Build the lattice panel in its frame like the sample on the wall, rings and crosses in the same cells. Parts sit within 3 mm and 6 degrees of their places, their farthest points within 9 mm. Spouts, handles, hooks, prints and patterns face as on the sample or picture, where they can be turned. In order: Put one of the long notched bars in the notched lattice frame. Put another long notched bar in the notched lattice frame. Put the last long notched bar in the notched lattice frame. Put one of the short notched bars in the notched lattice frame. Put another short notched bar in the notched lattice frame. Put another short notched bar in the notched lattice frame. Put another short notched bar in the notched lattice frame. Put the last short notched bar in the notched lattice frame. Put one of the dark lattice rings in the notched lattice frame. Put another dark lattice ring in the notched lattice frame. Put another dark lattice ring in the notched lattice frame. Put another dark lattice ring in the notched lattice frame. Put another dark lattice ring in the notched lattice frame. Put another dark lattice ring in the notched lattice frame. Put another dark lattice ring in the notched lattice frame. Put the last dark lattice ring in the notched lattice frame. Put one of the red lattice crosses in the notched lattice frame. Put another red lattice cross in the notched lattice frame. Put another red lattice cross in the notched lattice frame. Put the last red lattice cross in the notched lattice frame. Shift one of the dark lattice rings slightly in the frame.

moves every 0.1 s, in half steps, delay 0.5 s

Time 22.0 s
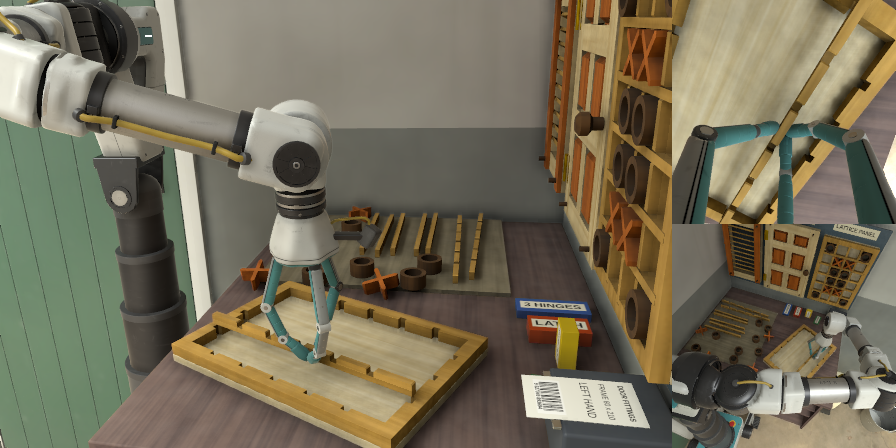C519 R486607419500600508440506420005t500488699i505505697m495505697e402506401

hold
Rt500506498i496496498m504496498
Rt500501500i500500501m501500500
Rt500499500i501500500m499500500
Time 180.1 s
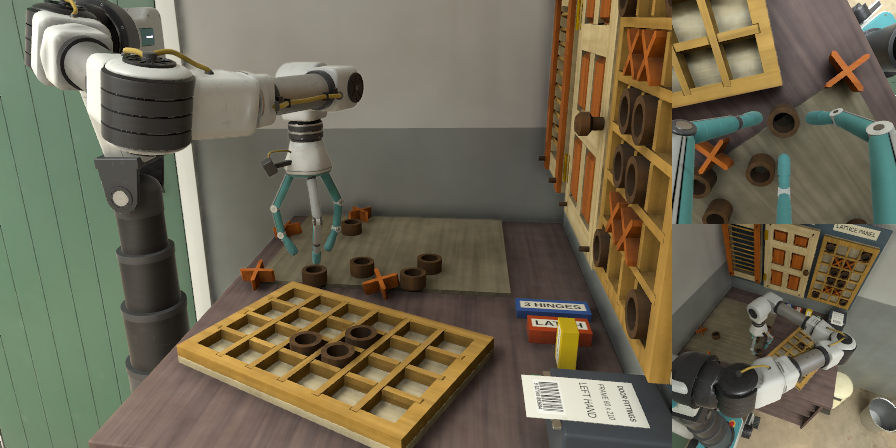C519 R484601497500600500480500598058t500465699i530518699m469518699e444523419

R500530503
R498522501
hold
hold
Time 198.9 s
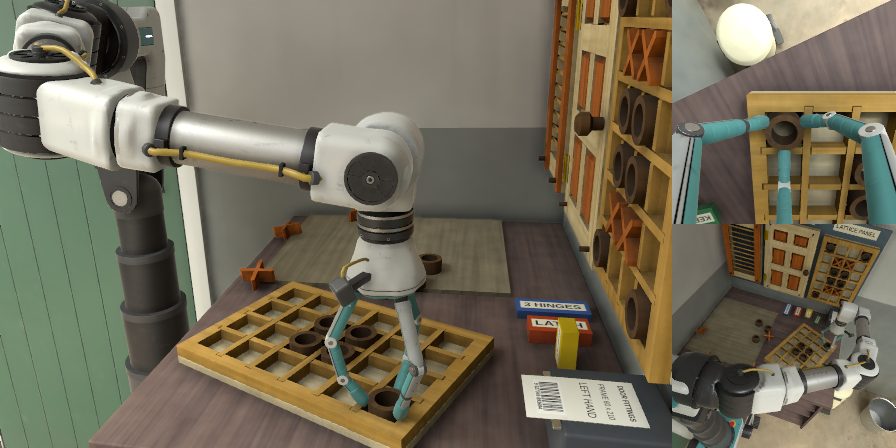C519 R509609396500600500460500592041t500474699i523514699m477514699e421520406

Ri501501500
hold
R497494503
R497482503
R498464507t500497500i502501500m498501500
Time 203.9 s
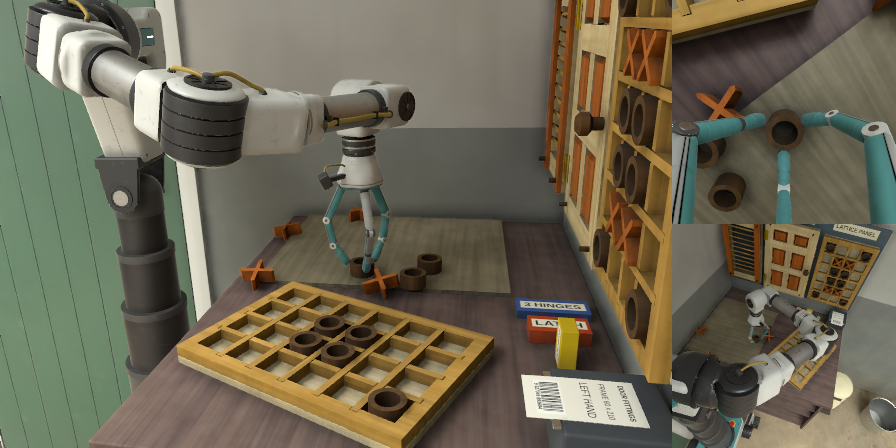C519 R507609504500600500481500598046t500470699i525514699m475514699e456530431

Rt500510497i486492495m514492495
Rt500510497
R498494504
R498482504
R497464503
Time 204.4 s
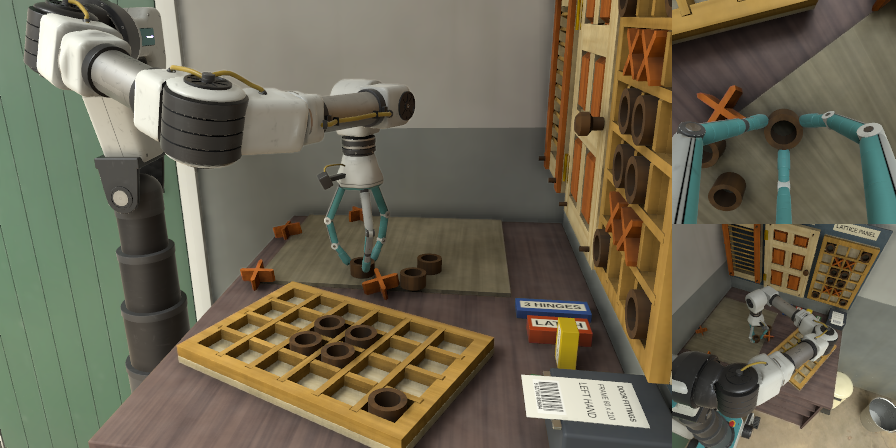C519 R507609504500600500481500598042t500472700i524513700m476513700e456530431

R495438497
R488416489
R471412467
R449422443
R431446420
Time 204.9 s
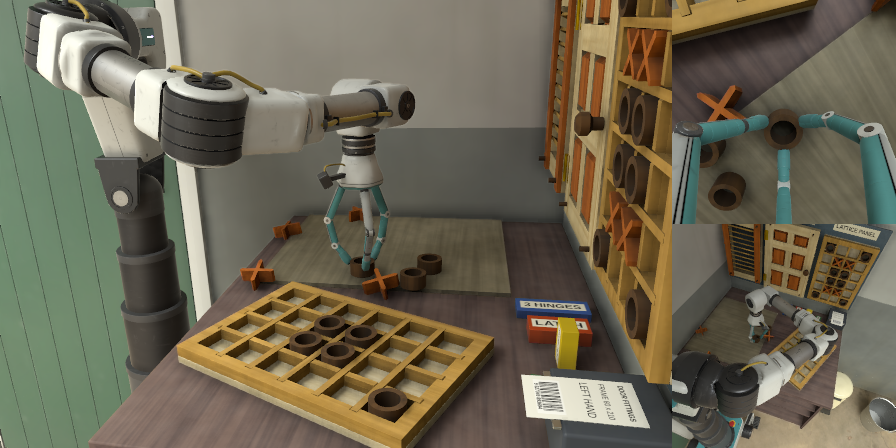C519 R507609504500600500481500598040t500473699i522513699m477513699e457530431

R422468409500498500500
R418486404
R418494404500498503500e380480427
R419498406500498503500e375474434
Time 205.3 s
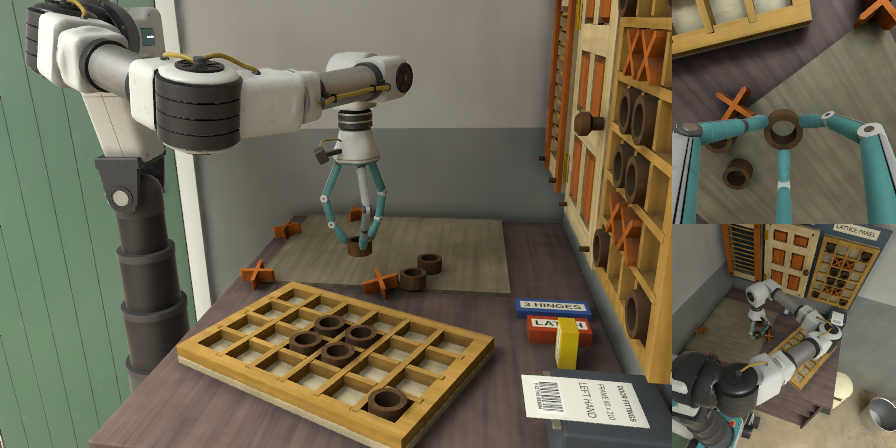C519 R505596502500600500481500598040t500473699i522513699m477513699e455525428

R419498406
R418498407
R419498406500498500500
R418498404
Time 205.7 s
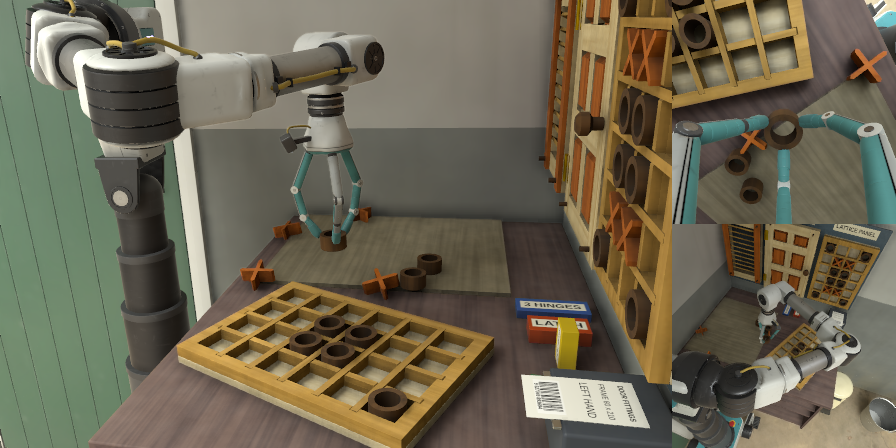C519 R492589486501600501480500598040t500473699i522513699m477513699e439520415

R418500404
R418504407500498503500
R422514409
R432532421
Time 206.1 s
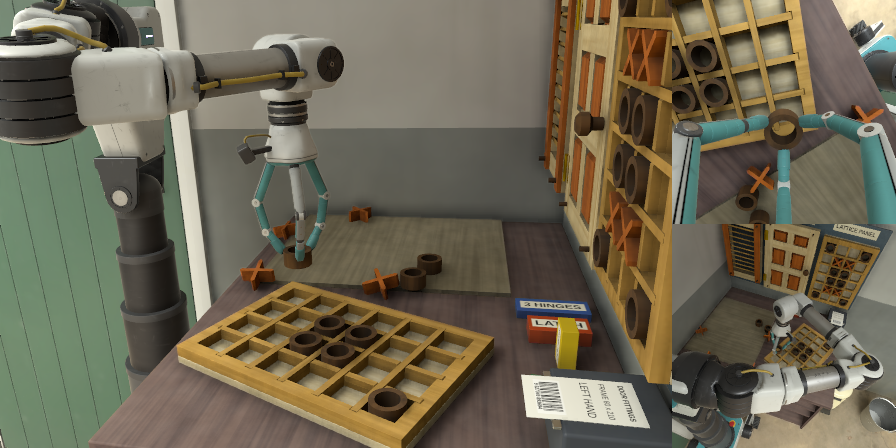C519 R479589471500600501479499598040t500473699i522513699m477513699e417516404

R444548437
R464554462
R482546481
R495528497
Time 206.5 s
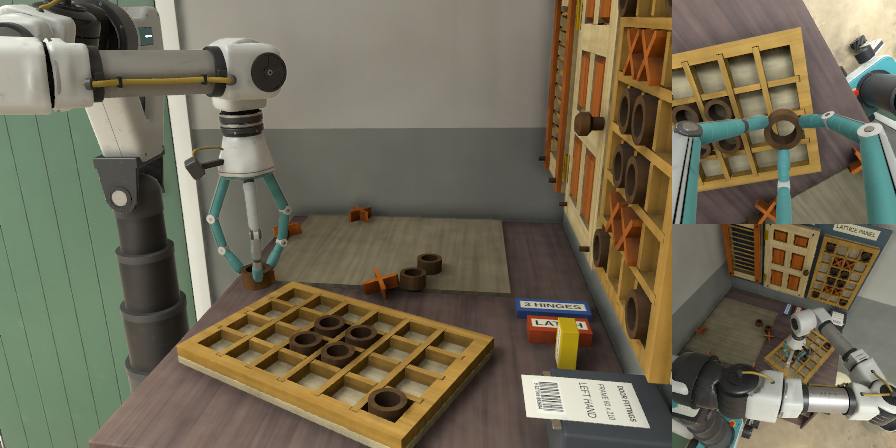C519 R463590451500600501478499598040t500473699i522513699m477513699e391510400

R498512501
R500502503499498498500
hold
hold
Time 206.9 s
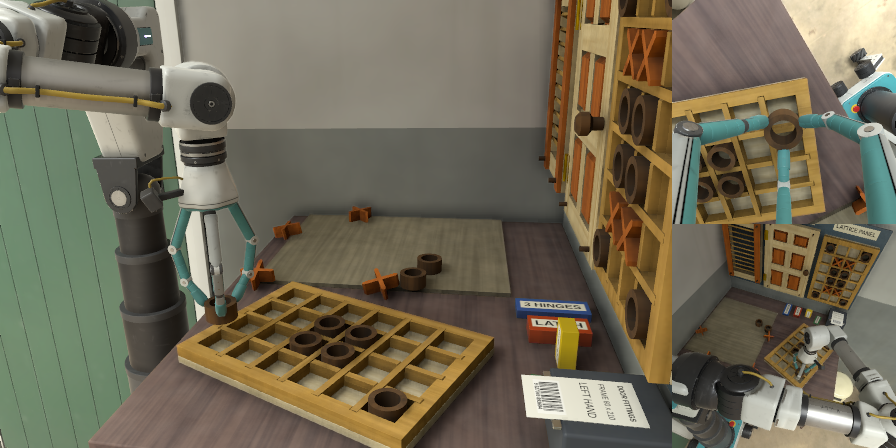C519 R453597439499600501478498597040t500473699i522513699m477513699e375505401

hold
R499500506
R498504507
R498508507
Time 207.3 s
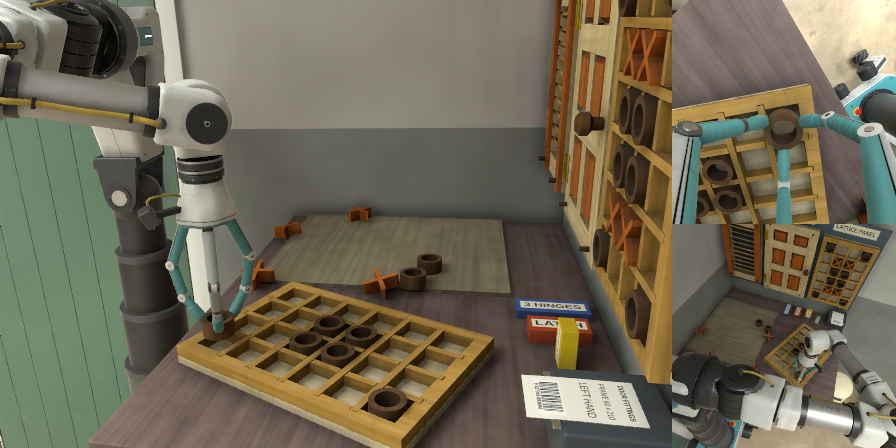C519 R452601438499600501478499597040t500473699i522513699m477513699e375505401

R498510504
R497512503
R497512503
R498512504
R500510503
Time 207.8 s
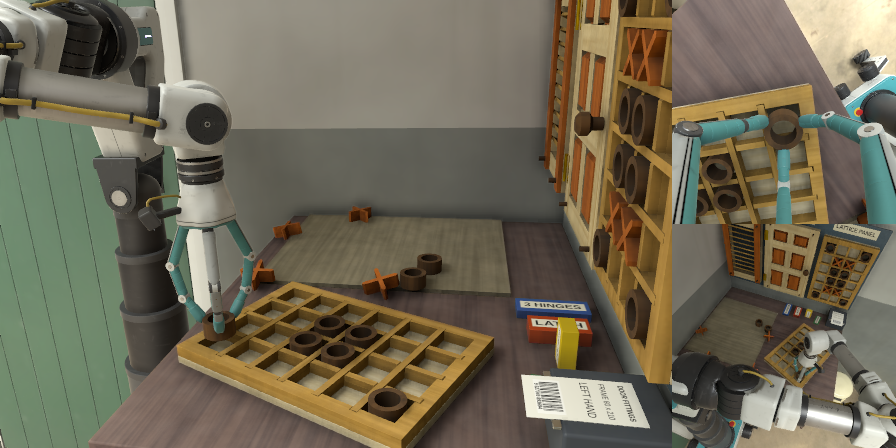C519 R452602438500600501477499597040t500473699i522513699m477513699e375505401

R500510503
R498510501
R500512503
R500512503
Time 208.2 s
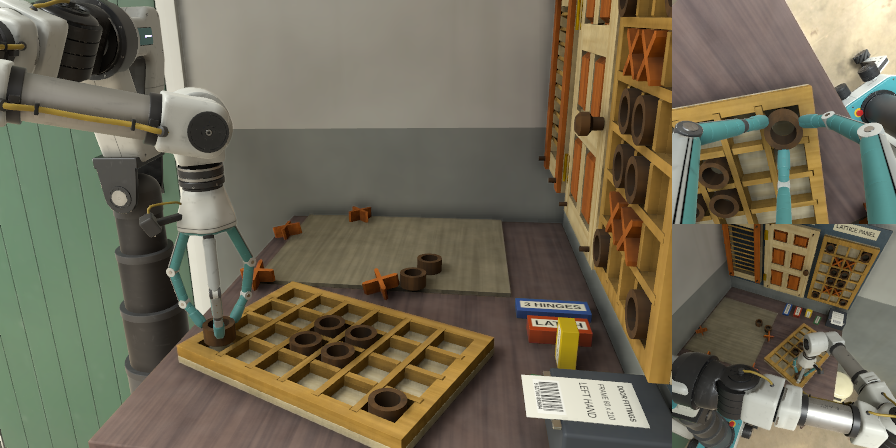C519 R452604438499600501477499597040t500473699i522513699m477513699e376505401

R498512504
R497510503
R497510503
R498496501
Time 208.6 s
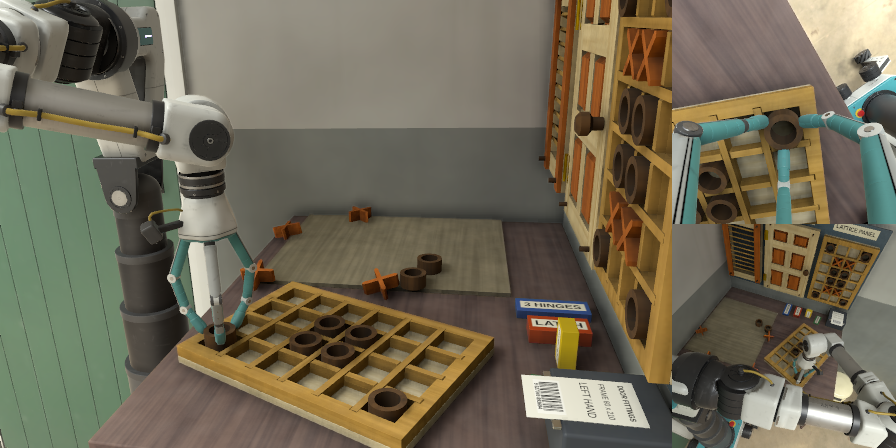C519 R452607438499600501477499597040t500473699i522513699m477513699e377506401

R498496501
hold
hold
hold
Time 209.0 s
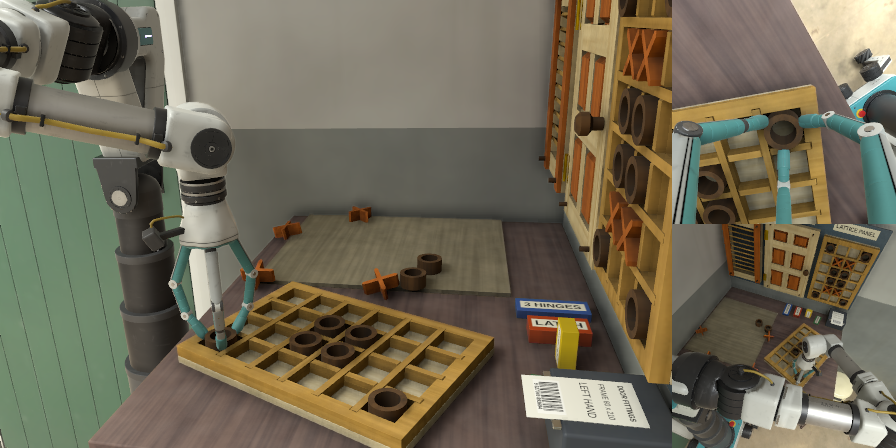C519 R452609438500600501477499597040t500473699i522512699m478512699e377506401

hold
Rt500505499i491496498m508496498
Rt500501500i499499500m501499500
Rt500499500i501500500m499500500
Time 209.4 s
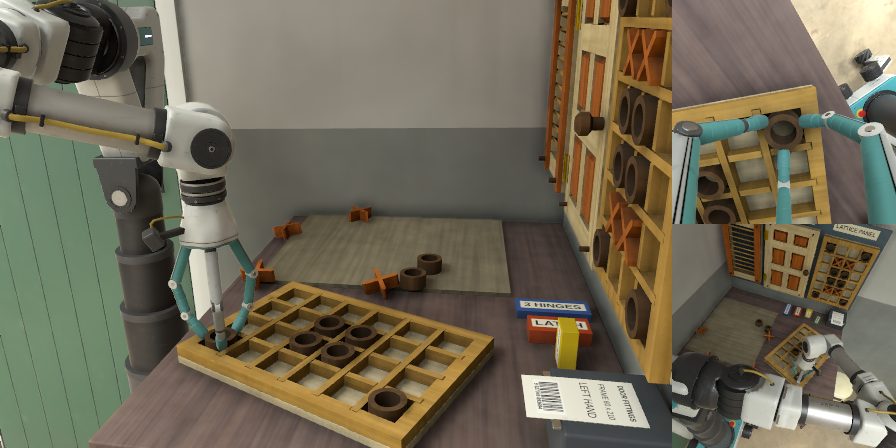C519 R452609438500600501477499597040t500473698i523512699m478513699e377506401

Rt500498500i501501500m499501500
Rt500498500i502501500m499501500
Rt500498500m498501500
Rt500499500
Rt500501500
R498492504t500500501i502501500m498501500
R498478504t500499500i502502500
R502460506t500495500i505503500m496503500
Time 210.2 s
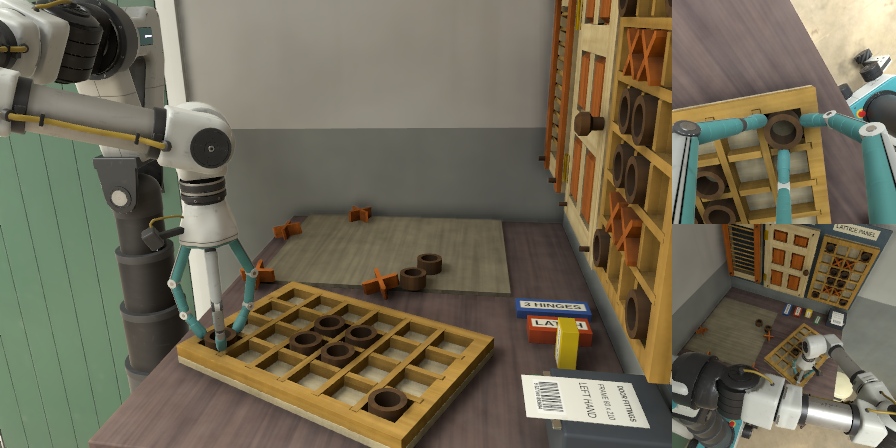C519 R452609438500600501477499597044t500470699i525514699m476514699e377506401

R516440513t500495500m496503500
R535432528i503502500m497502500
R563440547500498500500
R584458561500496500500
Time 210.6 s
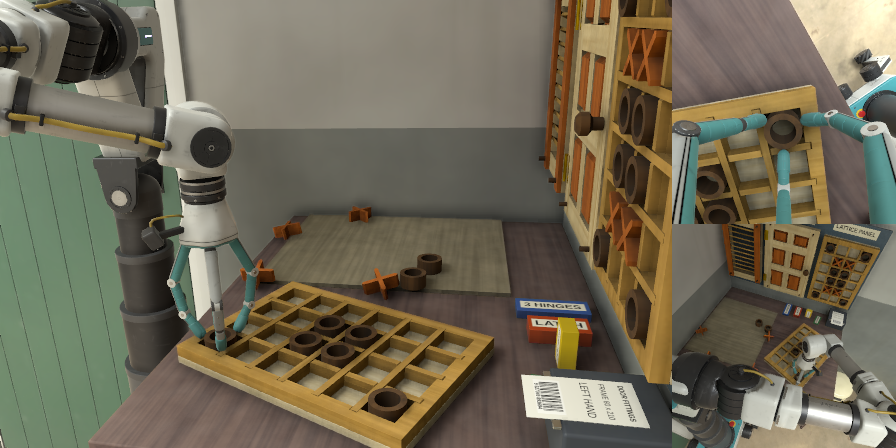C519 R452608438500600501477499597048t500470699i526515699m473515699e377506401

R598476568499494498500
R603488571499494498500
R602496572499494498500
R602496572499494498500e624532526
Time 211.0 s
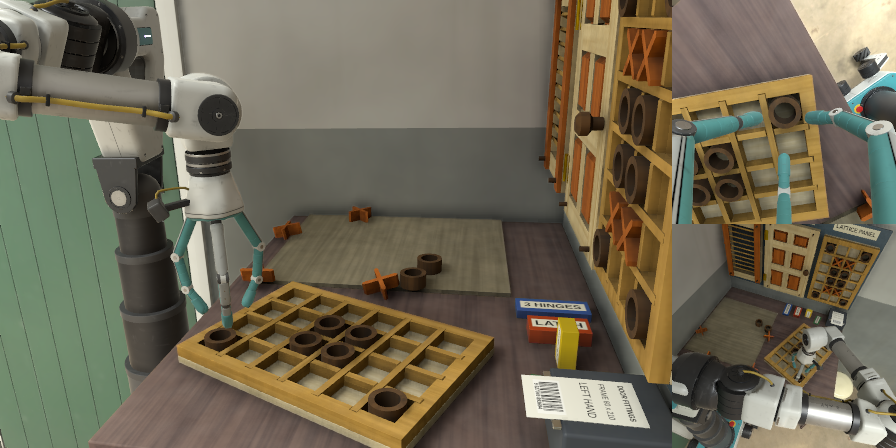C519 R456598441500600501477499597058t500465699i531517699m470518699e378506400

R602498572500494500500
R600498571499494498500
R600498571499494498500
R600498571499494498500
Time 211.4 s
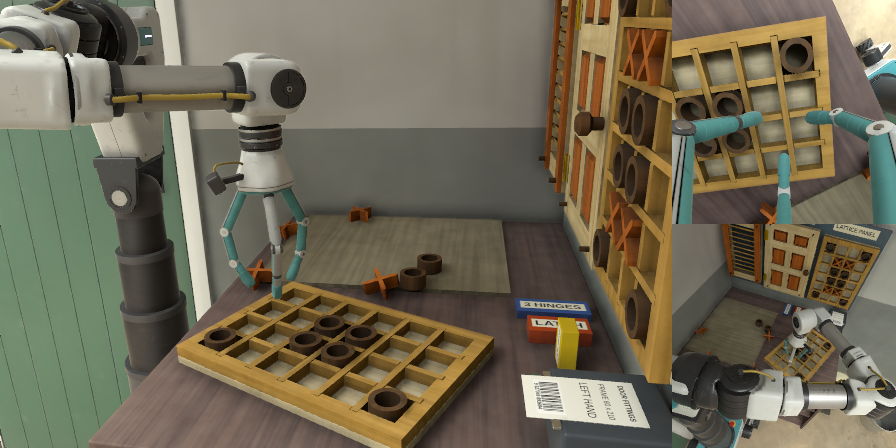C519 R474594452500600501473499596058t500465699i531518699m470518699e399514401

R600496574499494498500
R600498574
R600498571500496497500
R596504569500496497500
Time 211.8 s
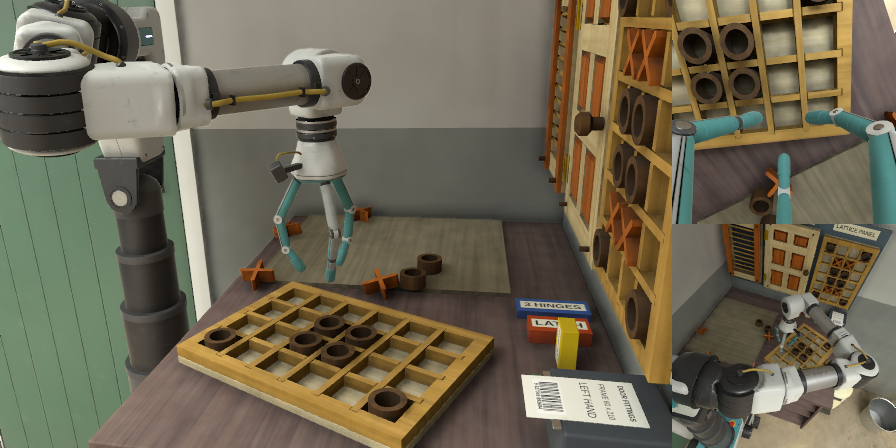C519 R492595465500600500470500595058t500465699i531518699m470518699e422520407

R588512562500496497500
R573522552499496498500
R549528535
R526526520
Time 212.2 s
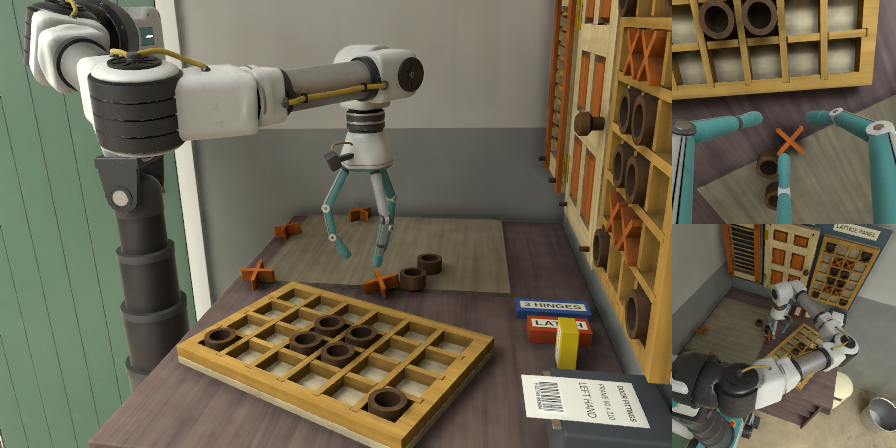C519 R511595477500600500467500594058t500465699i531518699m470518699e442523417

R508516509
R500506503
hold
hold
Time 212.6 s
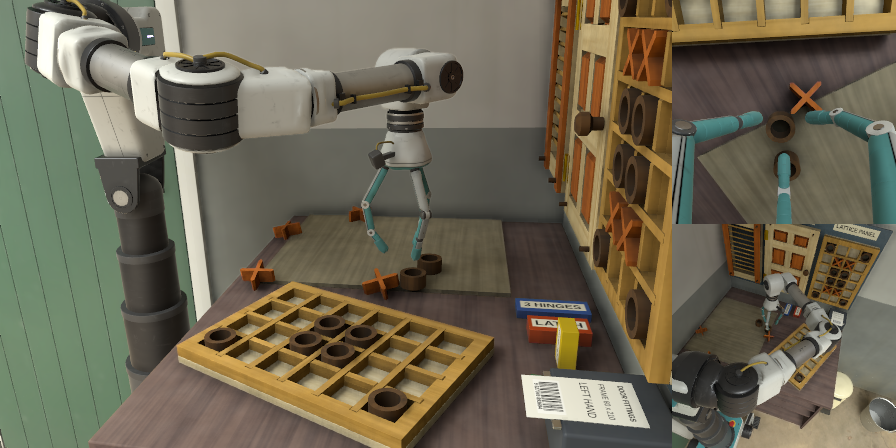C519 R525597486500600500465500594058t500465699i531518699m470518699e457525430

hold
R500510503
R500522503
R500532503500498500500
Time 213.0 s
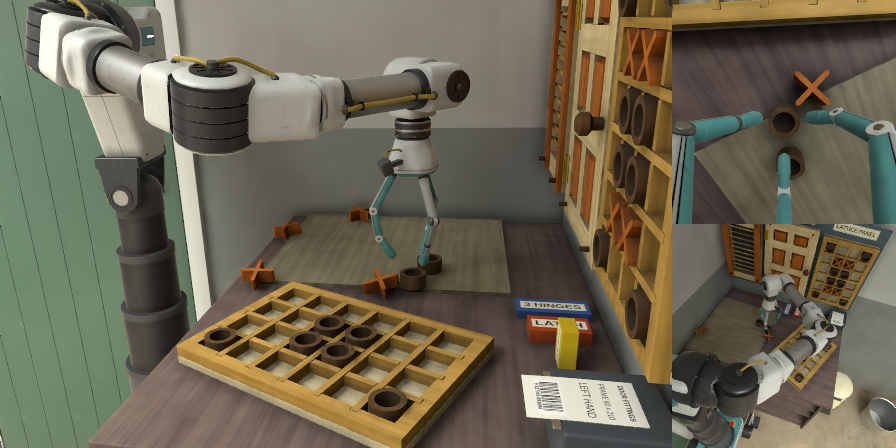C519 R529601489500600500464500593058t500465699i531518699m470518699e459527433

R497534503
R497530503
R497524503
R498514501
R498506501
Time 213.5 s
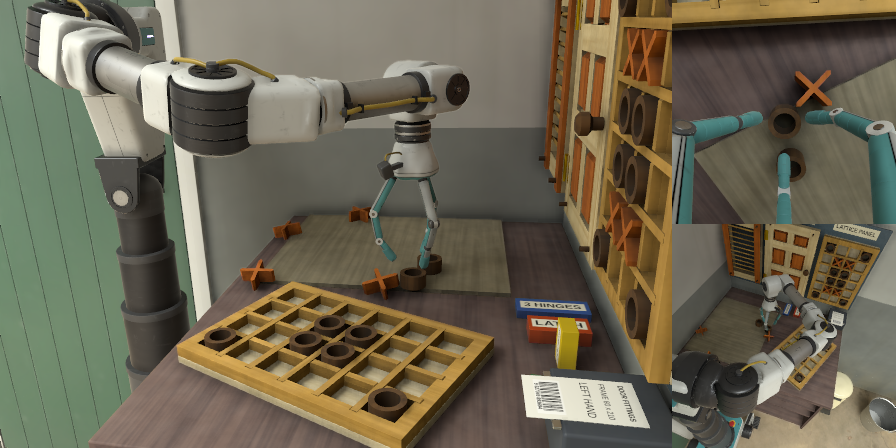C519 R529603489500600500464500593058t500465699i531518699m470518699e459528433

R498500501
Rt500502500i498499500m502499500
Rt500508500i493496500m507496500
Rt500501500i499499500m501499500
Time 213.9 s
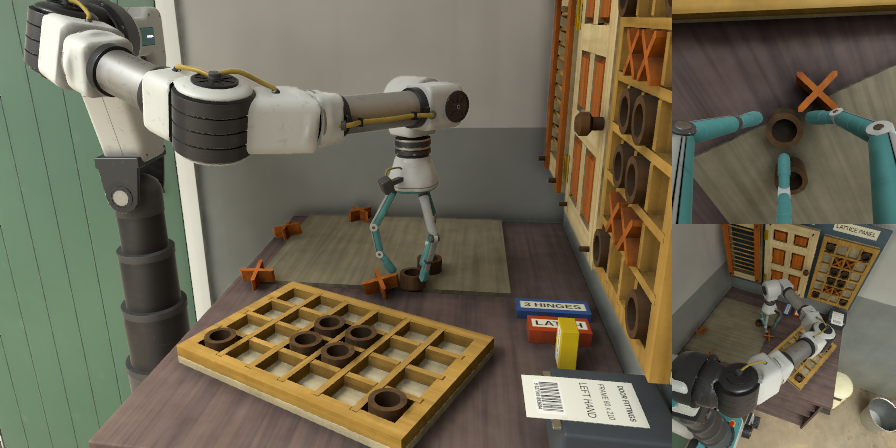C519 R529608489500600500463500593058t500465699i531518699m470518699e459530434

Rt500505499i493496499m507496499
Rt500502500i498499500m501499500
Rt500504500i496498500m504498500
Rt500503501i497498501m503498501
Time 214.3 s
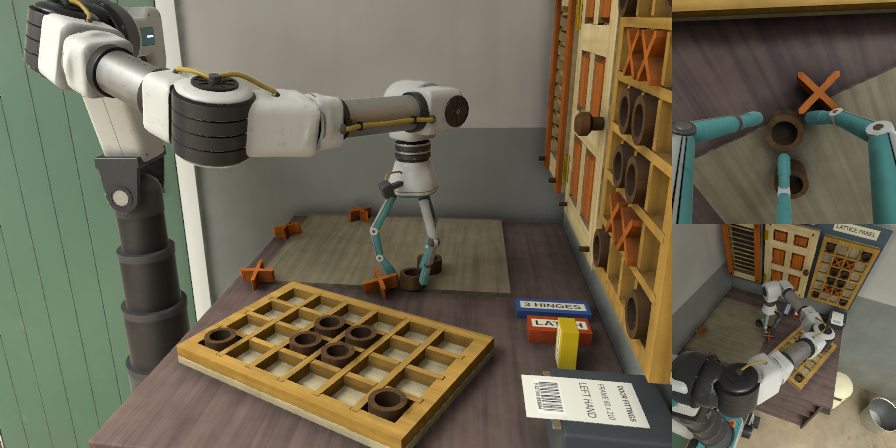C519 R529610489500600500463500593056t500466699i530517699m470517699e459531434

Rt500504500
Rt500503499i496498499m503498499
Rt500506498i491495497m509495497
Rt500510497i486492495m514492495
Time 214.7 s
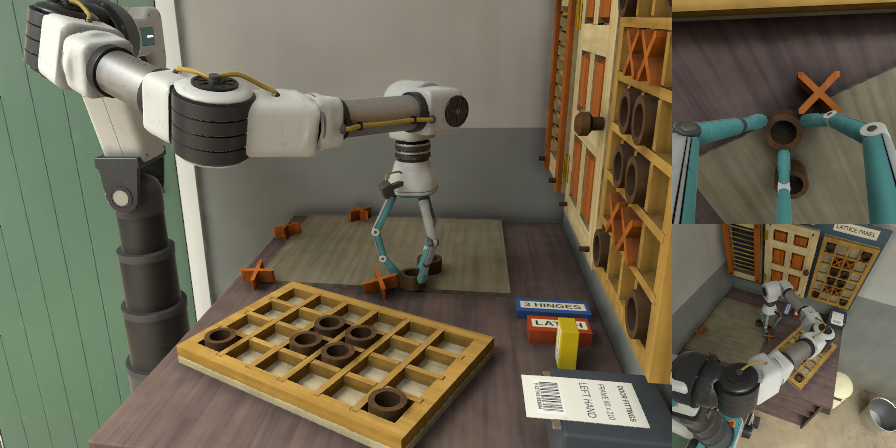C519 R529610489500600500463500593044t500472699i524514699m476514699e459531434

hold
R497494503
R497482503e499488496
R498466501e501480494
R500442497
R500422490
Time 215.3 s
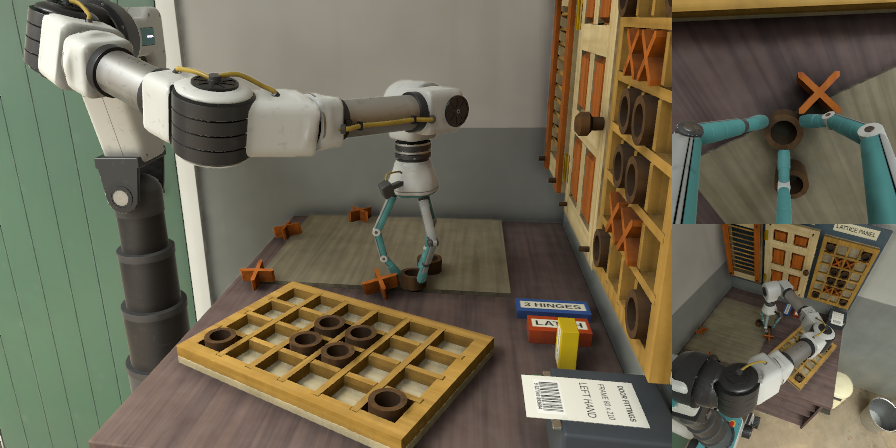C519 R529610489500600500463500593040t500473699i523513699m477513699e459531434

R504414463
R504422435
R507444407501498502500
R509464390
